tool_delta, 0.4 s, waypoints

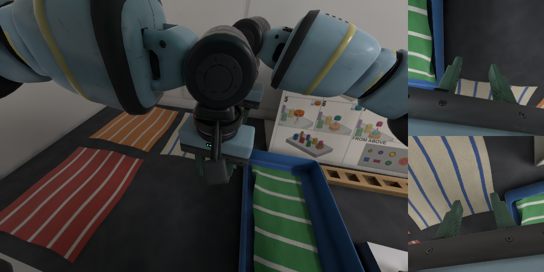R 85 259 333, -1 100 2, 94 2 -33, 45. L 21 258 164, 2 100 0, -95 2 32, 43. Base. Head 6 43. Camera 362, 0 68 73, 100 0 0

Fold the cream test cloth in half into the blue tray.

R522513502498498550506 L467565500499499550507 B500500500
